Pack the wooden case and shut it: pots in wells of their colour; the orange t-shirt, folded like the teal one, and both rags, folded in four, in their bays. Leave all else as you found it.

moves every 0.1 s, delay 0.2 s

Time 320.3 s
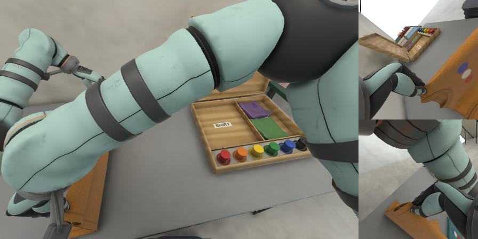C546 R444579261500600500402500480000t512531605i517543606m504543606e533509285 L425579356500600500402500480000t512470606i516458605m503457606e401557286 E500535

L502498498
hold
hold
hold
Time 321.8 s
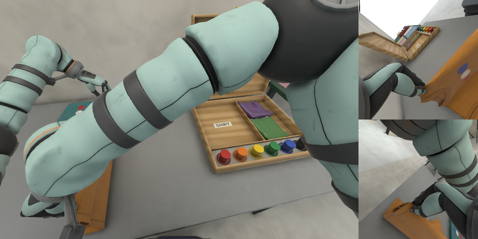C546 R446585262500600500402500480000t512531605i517543606m504543606e532509285 L427585356500600500402500480000t512470606i516458605m503457606e401561285 E500535

R511512501500500501500 L511511500500500501500
R512512501500500501500 L511511500
R512511500e501499500 L511511500500500501500
R511511500500500501500e500498499 L511511501
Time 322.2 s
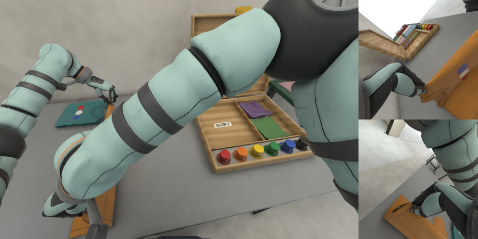C546 R450590263498600500402498480000t512531605i517543606m504543606e533509285 L431590357498600500402498480000t512470606i516458605m503457606e403564286 E500535

R511511500 L512510501500500501500
R512512500 L511510500
R512512500500500501500 L511510500500500501500
R512512500 L511511501
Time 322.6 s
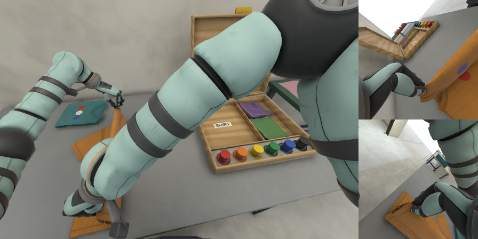C546 R454596264497600500402497480000t512531605i517543606m504543606e534508285 L436596358497600499402497480000t512470606i516458605m503457606e405567287 E500535

R512511501500500501500 L511510501500500501500
R512510501500500501500 L512509500500500501500
R512509500500500501500 L512509500500500502500
R512508500500500502500 L512507500500500502500
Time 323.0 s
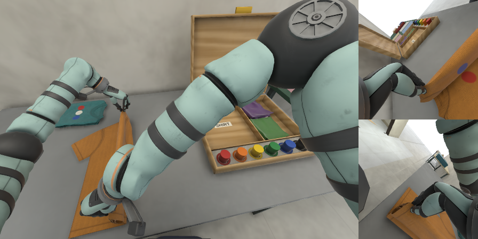C546 R459602265496600500402496480000t512531605i517543606m504543606e539516291 L440602359496600499402496480000t512470606i516458605m503457606e408570287 E500535

R512507500500500503500 L512505501500500502500
R512506500 L512504501500500503500
R513505501500500502500 L513504500500500503500
R513505501499500503500 L513504500500500502500
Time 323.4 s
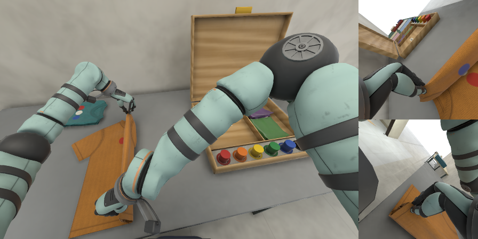C546 R464606266492600499402492480000t512531605i517543606m504543606e546525297 L445606360493600498402493481000t512470606i516458605m503457606e411571289 E500535

R513505500 L512504501500500502500
R512505501500500502500 L512504501500500503500
R512505501500500503500 L512504501499500503500
R513505501499500503500 L513505501499500503500
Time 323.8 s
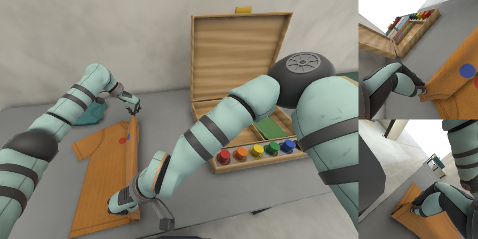C546 R469609267489599498403489481000t512531605i517543606m504543606e553531300 L450608361489599498403489481000t512470606i516458605m503457606e414572290 E500535

R513505501499500502500 L513505500500500503500
R512505501500500502500 L512504500500500503500
R512505501500500503500 L512504500500500503500
R512506500499500503500 L512505501500500503500
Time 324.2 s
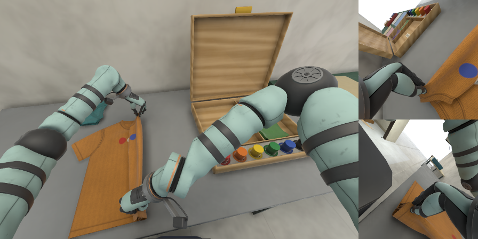C546 R474611268485599497403485481000t512531605i517543606m504543606e561538301 L455611362485599497403484481000t512470606i516458605m503457606e418572292 E500535

R512506501499500503500 L512505501500500503500
R512506501500500503500 L512505500500500503500
R512506501500500503500 L513505500500500503500
R512505501500500504500 L512504501499500503500
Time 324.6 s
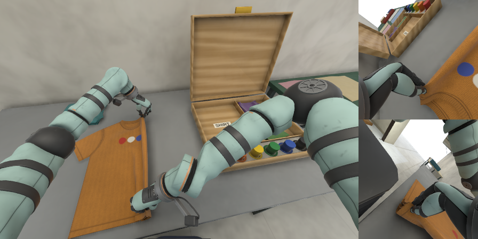C546 R479614269481598496404480481000t512531605i517543606m504543606e570544302 L460614363480598496404480481000t512470606i516458605m503457606e423572294 E500535

R512505501499500504500 L512505500499500503500
R512506501499500503500 L511505500500500504500
R511506500499500503500 L511504501500500504500
R510505500500500503500 L510504500500500503500
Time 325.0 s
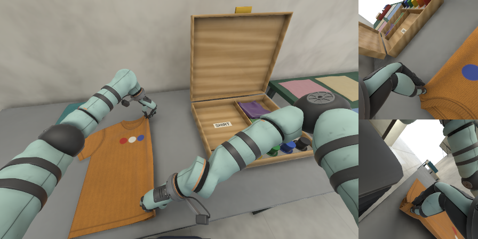C546 R483617270475597496405475481000t512531605i517543606m504543606e578550301 L465618364476597495405475481000t512470606i516458605m503457606e429572295 E500535

R509504500500500502500 L509504500500500503500
R508503500500500502500 L508502500
R506502500 L506501499500500501500
R503501500 L503500498
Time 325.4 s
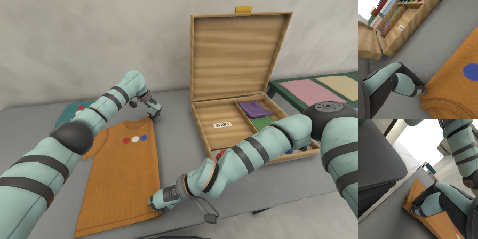C546 R487620270471596495406471481000t512531605i517543606m504543606e585555299 L468620365471596494406471481000t512470606i516458605m503457606e436571297 E500535

hold
hold
hold
hold
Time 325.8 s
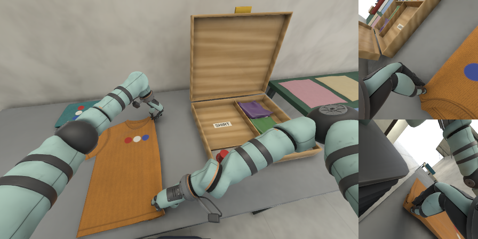C546 R489621271470595495407469481000t512531605i517543606m504543606e587556298 L471621365470595494407469482000t512470606i516458605m503457606e438570297 E500535

hold
R499499499 L499498497
hold
hold
hold
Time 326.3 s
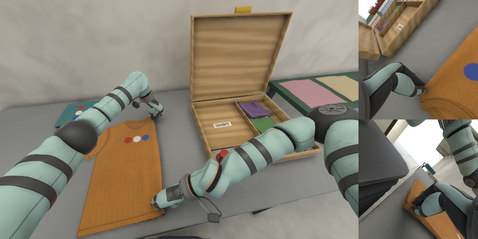C546 R489621271470595495407469481000t512531605i517543606m504543606e587556298 L470621365470595494407469482000t512470606i516458605m503457606e437571297 E500535

Rt502513496 Lm501504498
Rt502508497i500497498m499500499 Lt502489496i501505498m500499498
Rt501496499i501510501m499510500 Lt501502499i502492501m500490500
Rt501488500i500516500m500513500 Lt501511499i501482500m500488499
Rt501485500i500516500m500516500 Lt500513499i500481501m500485500
Ri500512499 Li500484499m500489500
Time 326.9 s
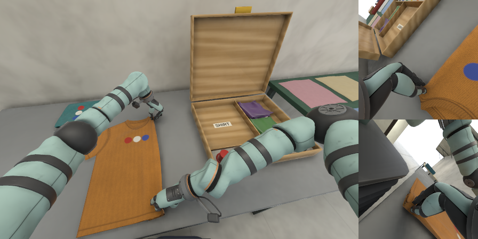C546 R489621271470595495407469481001t512532604i518545606m503545605e587556298 L470621365470595494407469482001t512470605i518458605m503455605e437571297 E500535

Rt500494500i500505500 Li500492499
Ri500502500 Lt500502500i500498499
hold
hold
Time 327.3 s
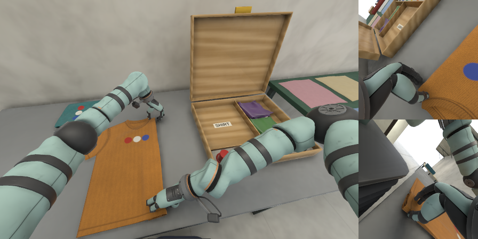C546 R489621271470595495407469481030t513518604i518561605m503560605e587556298 L470621365470595494407469482030t512482604i518439606m503440605e437571297 E500535

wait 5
R501498499 L501498498
R502498499 L502497498
R503498499 L503497498
R503498499 L503497499
R503497499 L503497499
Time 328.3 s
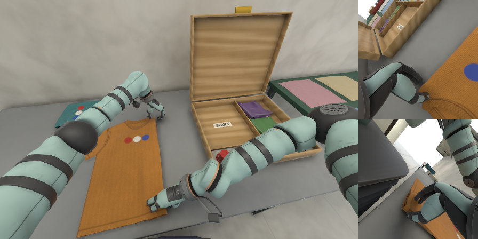C546 R490621271470595495407469481032t513517605i518561606m503561605e587556298 L471621365470595494407469482031t512483605i518439605m503439605e437571297 E500535

R502497500 L503497498
R502498500 L503497498
R503498499 L502497498
L501497498
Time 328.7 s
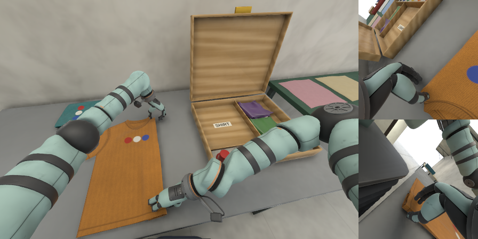C546 R491620271470595495407469481032t513517605i518561606m503561605e588554297 L472620365470595494407469482031t512483605i518439605m503439605e439570297 E500535

hold
hold
hold
Re502502499
Re505509497
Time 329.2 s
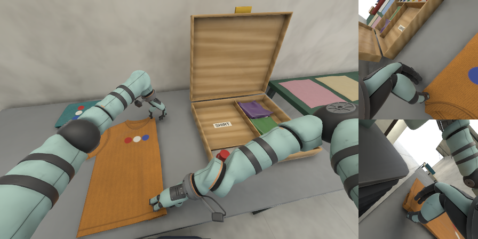C546 R492620271470595495407469481032t513517605i518561606m503561605e589554297 L473620365470595494407469482031t512483605i518439605m503439605e439570298 E500535

Re508514495
Re509517494
R501496499 L501495498
R501493499e503498499 L501493498
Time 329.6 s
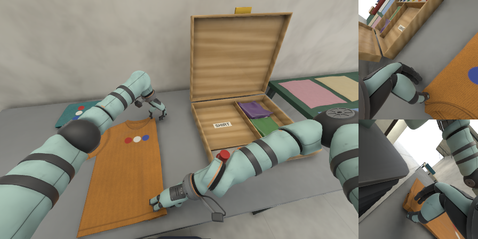C546 R492620271470595495407470481032t513517605i518561606m503561605e591558296 L473620365470595494407469482031t512483605i518439605m503439605e440570298 E500535

R501490499 L501489498
R502489499 L502487498
R500487499 L500486498
R497486498 L496486497
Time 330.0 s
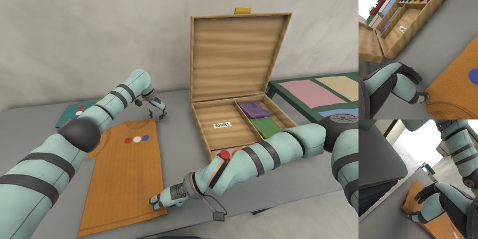C546 R492618271470595495407469481032t513517605i518561606m503561605e594560295 L473618366470595494407469482031t512483605i518439605m503439605e440569298 E500535

R490487497500499498500 L489487496500500497500
R482488496501499495500 L481488495501499494500
R476490495501500493500 L475489495501499493500
R474491495501500492500 L472490494501500493500
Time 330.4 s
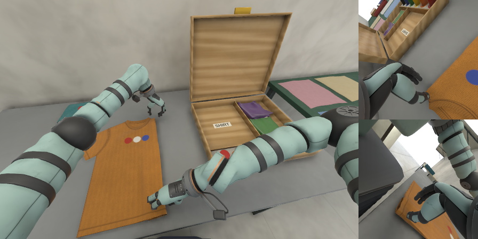C546 R490613271471596495406471481032t513517605i518561606m503561605e591555296 L471613365471596494406471482031t512483605i518439605m503439605e436568298 E500535

R473490495501499493500 L471491493501500493500
R473490494501499493500 L471492493501499493500
R473492494502499493500 L472493494501499493500
R473494494502499494500 L472493494501499493500
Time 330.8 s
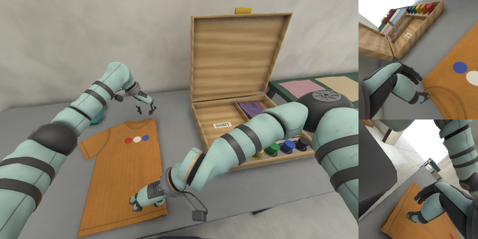C546 R480609270482598496404482480032t513517605i518561606m503561605e575548301 L460609363482598496404481480031t512483605i518439605m503439605e423571294 E500535

R473496493501500495500 L471496494501500494500
R473498493501500496500 L471499493501500496500
R473501493501500497500 L472500493501500497500
R473502493501500497500 L473501493501500497500
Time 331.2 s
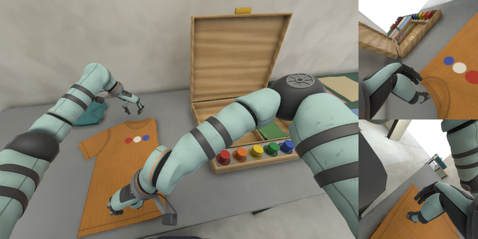C546 R468607267492600498403492478032t513517605i518561606m503561605e557540302 L448607361492600498403492479031t512483605i518439605m503439605e413573289 E500535

R475502494501500498500 L475502493500500497500
R477502494501500498500 L477502494500500497500
R482502495 L482501495
R486501496501501499500 L486501495500500499500
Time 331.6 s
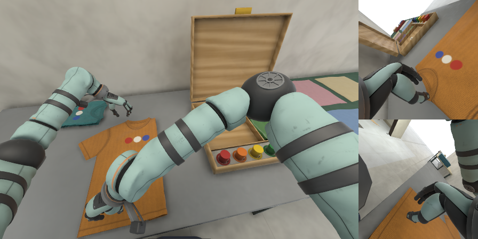C546 R456608265498600499402498478032t513517605i518561606m503561605e542538299 L436608358497600499402497479031t512483605i518439605m503439605e406574285 E500535

R493499497 L493500497500500499500
R498498498500500500500 L498498498
hold
R502499499
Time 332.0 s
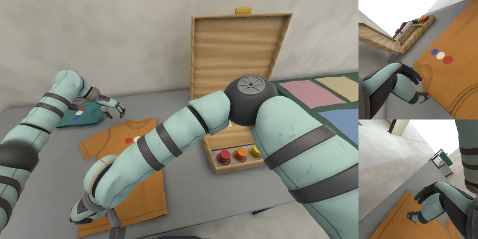C546 R450609263500600500402500479032t513517605i518561606m503561605e535538296 L429610357500600499402500479031t512483605i518439605m503439605e404575283 E500535

hold
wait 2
R502499499 L502498499
hold
hold
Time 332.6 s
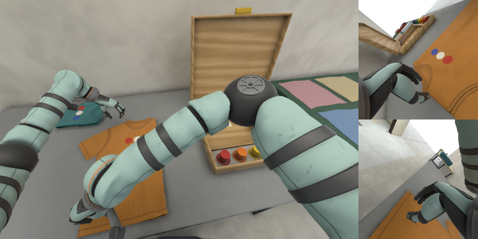C546 R449609263500600500402500478032t513517605i518561606m503561605e534539296 L429609357500600499402500479031t512483605i518439605m503439605e404575283 E500535

R501498499
L501498499
R501500499 L501499499
R501502499 L501502499
R500506499 L500505498
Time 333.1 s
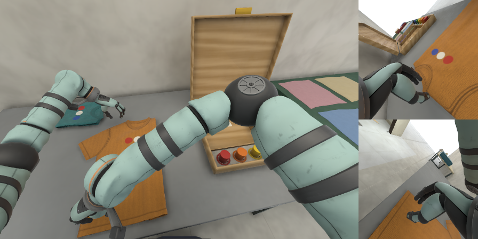C546 R450609263500600500402500478032t513517605i518561606m503561605e535539296 L429610357500600499402500479031t512483605i518439605m503439605e404575283 E500535

R499510499 L499509498501500500500
R498513498 L499513498
R498515498 L499515498
R499514498 L499514499
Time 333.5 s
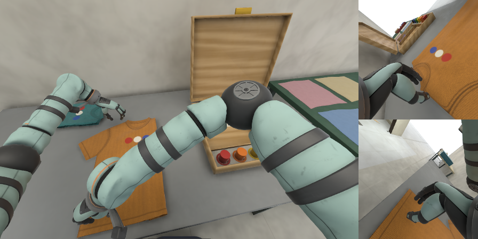C546 R449613263500600500402500478032t513517605i518561606m503561605e534541296 L428614357500600500402500479031t512483605i518439605m503439605e404576283 E500535

R500512499 L499511499
R501510499 L500509498
R501509499501500501500 L501509498
R501508499 L501507498
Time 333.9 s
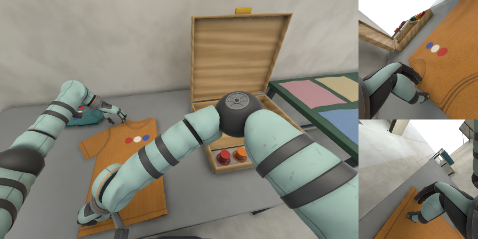C546 R448620263500600499402500478032t513517605i518561606m503561605e532547296 L428620357500600500402500479031t512483605i518439605m503439605e405579282 E500535

R501505499 L501504499
R501503499 L501502499
hold
hold
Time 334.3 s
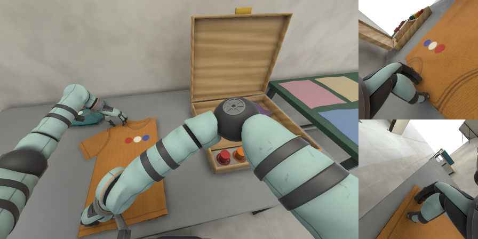C546 R448624263499600500402499478032t513517605i518561606m503561605e532550296 L428624357500600500402500479031t512483605i518439605m503439605e406580282 E500535

R501498498
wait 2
R501500499 L501499499
L501501499
L501501498
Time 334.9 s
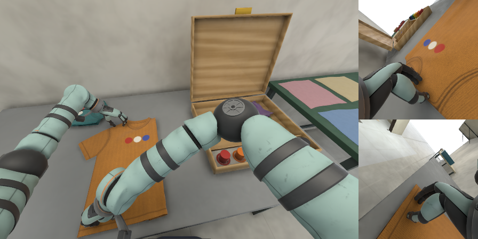C546 R448624263499600500402499478032t513517605i518561606m503561605e532551296 L428624357500600500402500479031t512483605i518439605m503439605e406581282 E500535

R501499499 L501501498
R501500499
Li500499500
R501500499
